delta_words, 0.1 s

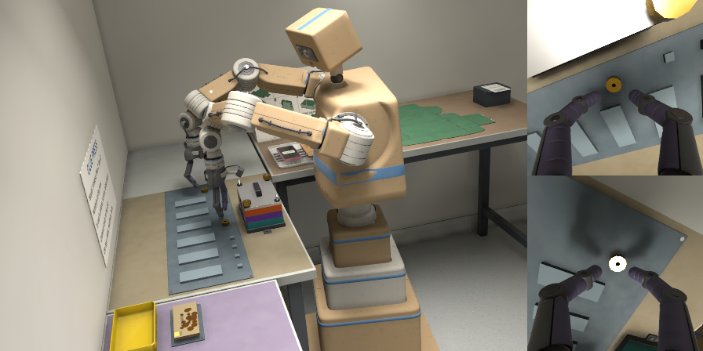R -316 768 1824, 0 100 0, 86 0 52, 34, tips 0 -25 146, 0 25 146. L -223 753 1552, 0 100 0, -15 0 -99, 34, tips 0 26 146, 0 -25 146. Base. Camera 810, -5 39 92, 99 12 0

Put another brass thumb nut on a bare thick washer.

R right 0 tipaway 0 open 1t500499499i500500500 L down 14 tipaway 0 open 1t500500500i500500500 B500500500
